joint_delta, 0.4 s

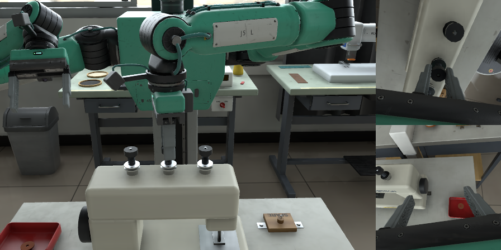R joints 67 63 -39 138 -114 93 53, 511 -270 340, 70 12 -70, 17 -99 0, 90. L joints 108 14 -98 83 107 -89 166, 610 -6 280, 0 0 -100, -99 -14 0, 25. Torso joints 574. Base. Camera 1195 15 576, -92 2 -39, 3 100 0

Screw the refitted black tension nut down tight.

R500500500501500500500500 L486502520501485485331488 B500500500
